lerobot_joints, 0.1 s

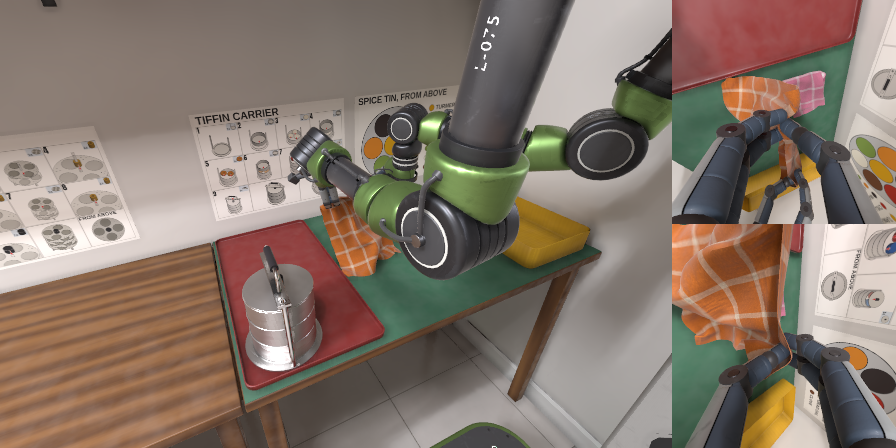R joints -34 14 83 -7 -94 28, 588 34 203, 72 0 -69, 69 11 72, 0, tips 0 -2 145, 12 4 147, -12 5 148. L joints 7 0 97 42 -46 145, 588 187 206, 29 -29 -91, 90 -24 37, 0, tips 0 4 146, 12 -5 147, -12 -4 148. Torso joints 797. Base. Camera -114 466 570, 80 -33 -50, -40 -92 -4
{"right_j1.pos": -33.6, "right_j2.pos": 14.1, "right_j3.pos": 83.0, "right_j4.pos": -6.9, "right_j5.pos": -93.8, "right_j6.pos": 28.3, "right_grip.pos": 0, "right_thumb_x.pos": 0.0, "right_thumb_y.pos": -1.6, "right_thumb_z.pos": 145.1, "right_index_x.pos": 11.5, "right_index_y.pos": 4.2, "right_index_z.pos": 147.0, "right_middle_x.pos": -11.5, "right_middle_y.pos": 4.5, "right_middle_z.pos": 147.8, "left_j1.pos": 7.2, "left_j2.pos": -0.3, "left_j3.pos": 96.7, "left_j4.pos": 41.5, "left_j5.pos": -46.2, "left_j6.pos": 144.6, "left_grip.pos": 0, "left_thumb_x.pos": 0.0, "left_thumb_y.pos": 4.1, "left_thumb_z.pos": 146.3, "left_index_x.pos": 11.5, "left_index_y.pos": -5.1, "left_index_z.pos": 146.5, "left_middle_x.pos": -11.5, "left_middle_y.pos": -4.2, "left_middle_z.pos": 147.7, "t1.pos": 797.5, "forward.pos": 0.0, "left.pos": 0.0, "turn_left.pos": 0.0}

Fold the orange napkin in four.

{"right_j1.pos": -32.0, "right_j2.pos": 17.4, "right_j3.pos": 75.5, "right_j4.pos": -6.8, "right_j5.pos": -89.4, "right_j6.pos": 27.1, "right_grip.pos": 0, "right_thumb_x.pos": 0.0, "right_thumb_y.pos": 19.7, "right_thumb_z.pos": 132.3, "right_index_x.pos": 11.5, "right_index_y.pos": -12.4, "right_index_z.pos": 138.1, "right_middle_x.pos": -11.5, "right_middle_y.pos": -15.3, "right_middle_z.pos": 137.4, "left_j1.pos": 6.6, "left_j2.pos": 3.3, "left_j3.pos": 89.6, "left_j4.pos": 43.4, "left_j5.pos": -43.0, "left_j6.pos": 141.8, "left_grip.pos": 0, "left_thumb_x.pos": 0.0, "left_thumb_y.pos": -19.5, "left_thumb_z.pos": 132.4, "left_index_x.pos": 11.5, "left_index_y.pos": 11.7, "left_index_z.pos": 138.0, "left_middle_x.pos": -11.5, "left_middle_y.pos": 15.3, "left_middle_z.pos": 137.4, "t1.pos": 797.5, "forward.pos": 0.0, "left.pos": 0.0, "turn_left.pos": 0.0}
